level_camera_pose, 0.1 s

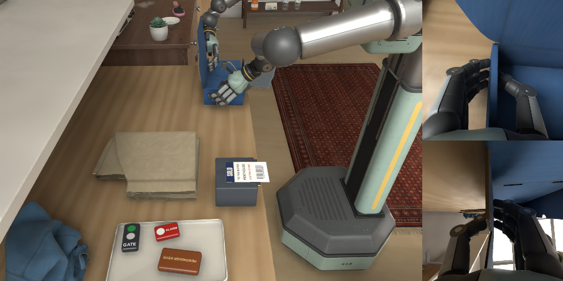R -27 667 1307, -5 54 -84, 100 1 -5, 0, tips 0 -8 142, 23 8 145, 0 7 145, -23 6 145. L 5 685 1097, -75 65 8, 7 -4 100, 5, tips 0 10 142, 23 -11 144, 0 -12 145, -23 -13 145. Base. Camera 721, -1 64 77, 100 1 0
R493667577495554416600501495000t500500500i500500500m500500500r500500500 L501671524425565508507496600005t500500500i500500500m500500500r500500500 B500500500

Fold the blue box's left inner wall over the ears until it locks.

R494668577496554416600501496000t500519489i500486493m500492497r500492496 L501672524422562505507502600001t500487493i500510496m500507497r500509497
